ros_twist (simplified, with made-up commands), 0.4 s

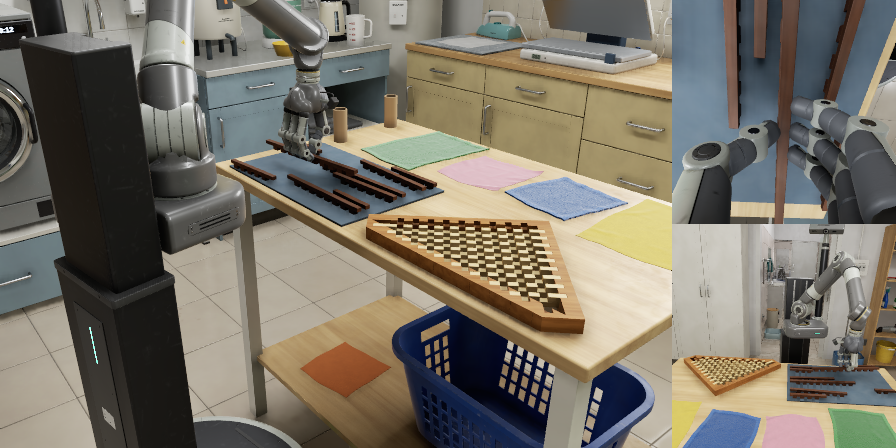R 537 148 77, -6 1 -100, -100 6 6, 8, tips 0 -16 175, 30 15 178, 0 15 178, -30 15 178. Base. Camera -572 -1050 612, 65 64 -42, 70 -72 -2

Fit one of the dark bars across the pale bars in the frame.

twist: {linear: {x: -0.033, y: -0.262, z: 0.013}, angular: {x: -0.01, y: 0.00, z: 0.70}}
gripper: {position: 0.000}
thumb: {thumb_x: 0.000, thumb_y: 0.000, thumb_z: 0.000}
index: {index_x: 0.000, index_y: 0.000, index_z: 0.000}
middle: {middle_x: 0.000, middle_y: 0.000, middle_z: 0.000}
ring: {ring_x: 0.000, ring_y: 0.000, ring_z: 0.000}
cmd_vel: {linear: {x: 0.000, y: 0.000}, angular: {z: 0.000}}
